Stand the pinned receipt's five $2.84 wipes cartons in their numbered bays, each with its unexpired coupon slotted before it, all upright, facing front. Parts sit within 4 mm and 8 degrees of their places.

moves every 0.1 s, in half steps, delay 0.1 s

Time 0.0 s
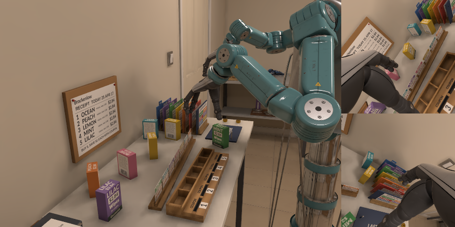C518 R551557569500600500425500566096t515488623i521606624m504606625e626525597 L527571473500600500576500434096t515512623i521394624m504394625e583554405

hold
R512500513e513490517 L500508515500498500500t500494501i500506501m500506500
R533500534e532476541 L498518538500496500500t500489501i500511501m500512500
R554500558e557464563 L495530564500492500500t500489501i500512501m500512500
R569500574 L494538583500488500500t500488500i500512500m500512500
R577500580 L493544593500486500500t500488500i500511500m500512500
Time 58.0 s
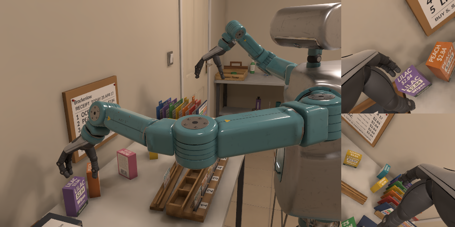C518 R541557566500600500407500536096t515488623i521606624m504606625e616548592 L429604439500600500598500479068t515495624i521412626m504412625e511559388

hold
hold
hold
hold
hold
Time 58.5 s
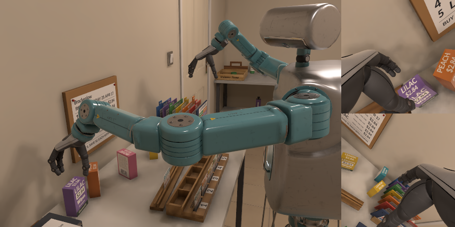C518 R537557568500600500407500536096t515488623i521606624m504606625e610548594 L424603441499600500598501479068t515495624i521412626m504412625e505559390

hold
hold
L500528500t500494500i500503500m500504500
L496556499i500504500m500505500
L498562499499500498500t500494500m500505500
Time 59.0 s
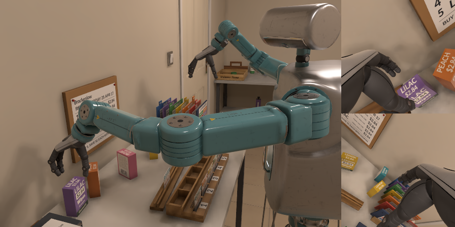C518 R537557568500600500407500536096t515488623i521606624m504606625e610548594 L424605441499600501598501479066t515494624i521413626m504413625e505559390

L500548500t500495500i500504500m500505500
L500534500t500496500i500504500m500505500
L500524500t500496500i500504500m500505500
L500512500t500496500i500505500m500505500
Lt500496500i500505500m500505500
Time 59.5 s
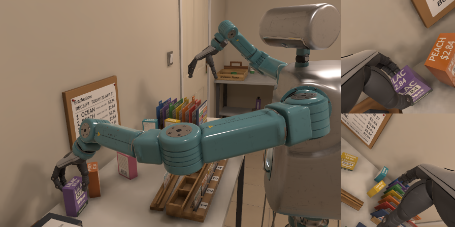C518 R536557568500600500407500536096t515488623i521606624m504606625e610548594 L423617441500600500598500479052t515486624i521419626m504420625e505565392

Lt500496500i500505500m500505500
Lt500496500i500506500m500505500
Lt500496500i500506500m500505500
Lt500496500i500506500m500505500
Lt500496500i500506500m500505500
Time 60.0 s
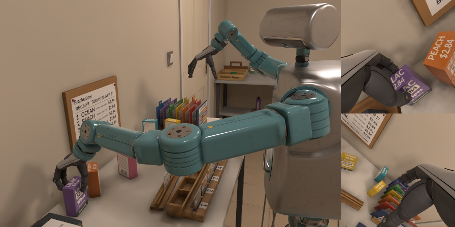C518 R536557568500600500407500536096t515488623i521606624m504606625e610548594 L423618441500600500598500479037t515480624i521428626m504429625e505565392

Lt500501500i500506500m500499500
Lt500497499i500503499m500500499
Lt501492498i500504498m500502499
Lt501487498i500505498m500504499
L500496500t501489498
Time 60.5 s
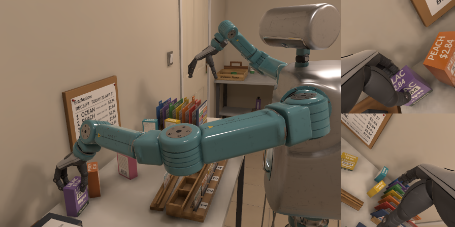C518 R536557568500600500407500536096t515488623i521606624m504606625e610548594 L423618441500600500598500479033t515479624i521432625m504431625e505565392

L500470500i500507498
L500440500
L501412502
L503396503e499450496
L518394514e498448494
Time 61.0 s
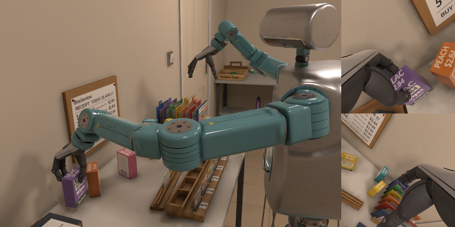C518 R536557568500600500407500536096t515488623i521606624m504606625e610548594 L423607441500600500598500479032t515478624i521432625m504431625e505561391

L538408525500502500500e501456489
L561442541
L580474554500504500500
L592498561
L593506563499504498500
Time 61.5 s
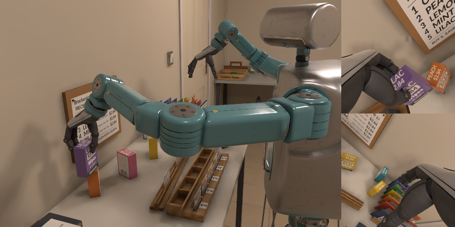C518 R536557568500600500407500536096t515488623i521606624m504606625e610548594 L435588449500600500597501477031t515478624i521432625m504431625e505552388

L593510563499504498500
L593510563499504498500e496498514
L593510563499504498500e494496523
L591508564500504500500e494498529
L593508563500504500500
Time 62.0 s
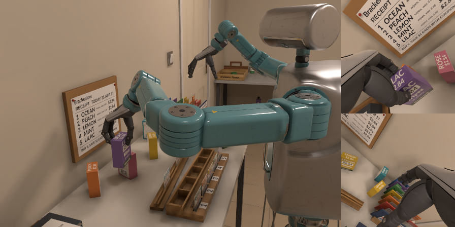C518 R536557568500600500407500536096t515488623i521606624m504606625e610548594 L460590466500600500597500474031t515478624i521432625m504431625e505553389

L592508561499504498500
L592510561499504498500
L591510564499504498500
L593508563500504500500e496498566
L593508563500504500500e499496571
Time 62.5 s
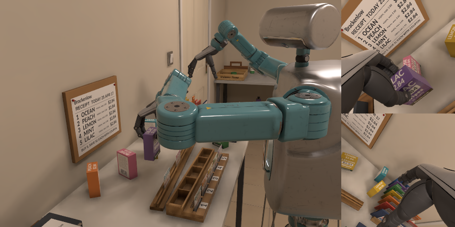C518 R536557568500600500407500536096t515488623i521606624m504606625e610548594 L484593482500600500596500471031t515478624i521432625m504431625e503554402

L592508561500504500500e503498576
L590508562499504498500e508502581
L593508563499504498500e514498585
L593508563501504498500e520480586
L592510561502504499500e526474586
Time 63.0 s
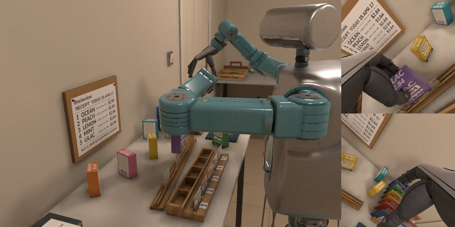C518 R536557568500600500407500536096t515488623i521606624m504606625e610548594 L508595499500600500595500467031t515478624i521432625m504431625e504553423

L590510562500504500500e533468586
L585514559e539478585
L577520553500502500500e537496573
L551530533502502499500
L523538514
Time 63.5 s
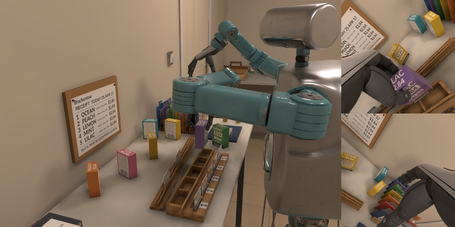C518 R536557568500600500407500536096t515488623i521606624m504606625e610548594 L529598513500600500594500465031t515478624i521432625m504431625e513548445

L505526505
hold
Li500506499m501504498
hold
hold
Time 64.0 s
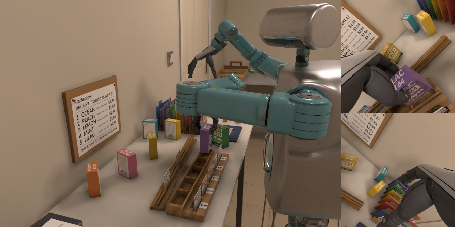C518 R536557568500600500407500536096t515488623i521606624m504606625e610548594 L534604517500600500593500464031t515478624i521432625m504431625e515551448

L498508499496502499500
L498518499491502498500
L498530501
L500538500
L500534500
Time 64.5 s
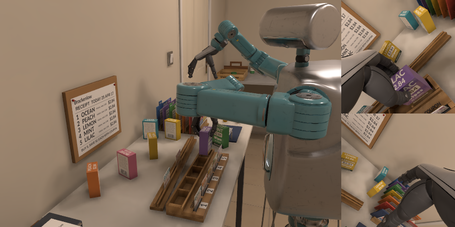C518 R536557568500600500407500536096t515488623i521606624m504606625e610548594 L533607516501600496593498464031t515478624i521432625m505431624e515553448

L499528498e500524500
L499526496498500501500e499528498
L498520494e499528496
L499512496
hold
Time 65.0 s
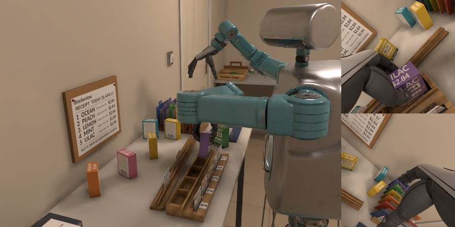C518 R537557568500600500407500536096t515488623i521606624m504606625e610548594 L534613517501600497593498463031t517478624i522432625m505432624e515558449

Lt497490499m499503500
hold
hold
L498496494
L498486494
L499476496
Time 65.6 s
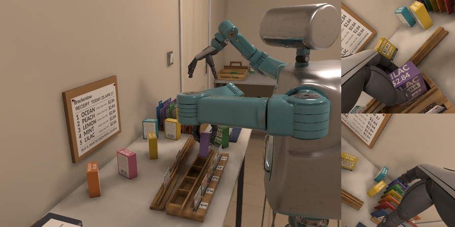C518 R537557568500600500407500536096t515488623i521606624m504606625e610548594 L534613517501600497593498463031t516478625i522432625m504431625e515559449

L500466500
L500470500
L500480500
L500490500
hold
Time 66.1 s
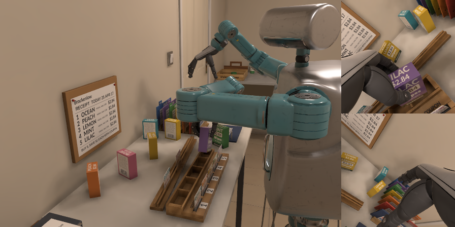C518 R536557568500600500407500536096t515488623i521606624m504606625e610548594 L533607516501600496593498463032t514478625i521432625m504431625e515556448

L500498500
Lt501490498i499506499m501504499
hold
L499500498505500496500
L499500496515498494500
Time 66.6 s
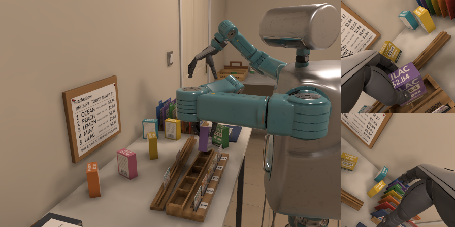C518 R536557568500600500407500536096t515488623i521606624m504606625e610548594 L533606516501600496593498463032t514478625i521432625m504431625e515555448

L496500493522498490500
L495500491526496489500
L497500490528496488500
L498500492526498490500
L498500494521498492500e486512466
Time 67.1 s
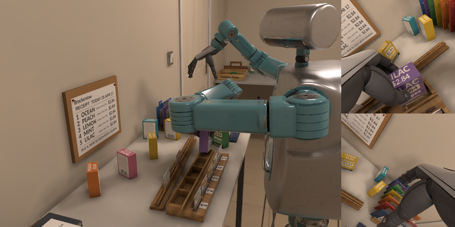C518 R536557568500600500407500536096t515488623i521606624m504606625e610548594 L533606515510598518594497465032t515478625i521432626m505431625e510560439

hold
hold
hold
L500510500502500499500t502490498
L500522500504500501500
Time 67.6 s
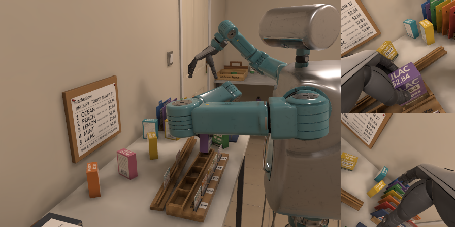C518 R536557568500600500407500536096t515488623i521606624m504606625e610548594 L533606515512596525594497466032t515478625i521432626m505431625e508562435

L499534498504500501500
L500538500
L500534500
L500526500
L500518500
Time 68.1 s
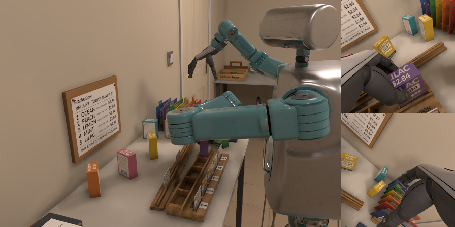C518 R536557568500600500407500536096t515488623i521606624m504606625e610548594 L533614515512596527594498466031t516478625i521432626m505431625e509567433

L500512500
hold
hold
hold
L500502500t500495499i500503499m500502499
Lt500499500i500501500m500501500
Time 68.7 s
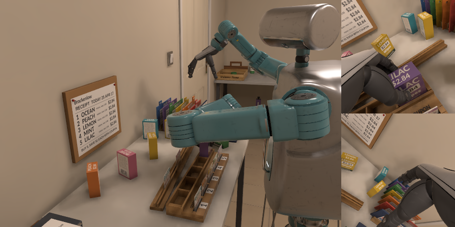C518 R536557568500600500407500536096t515488623i521606624m504606625e610548594 L533617515512596527594498466032t516478625i521432626m505431625e509569433

Lt500501500i500499500m500499500
Lt500501500i500498500m500498500
Lt500502500i500497500m500497500
Lt500502500i500497500m500497500
Lt500507500i500491500m500492500
L500496500t500510500i500488500m500488500
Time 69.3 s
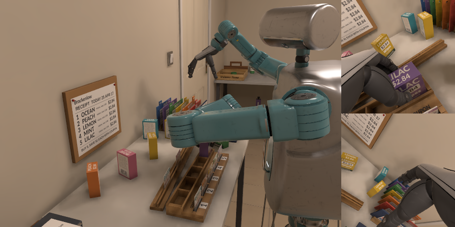C518 R536557568500600500407500536096t515488623i521606624m504606625e610548594 L533617515512596527594498466038t515481625i521428626m504428625e509569433

L500472500
L495448497e494466500
L476436488498496501500e488454487
L452438476496492501500
L426458465494488502500
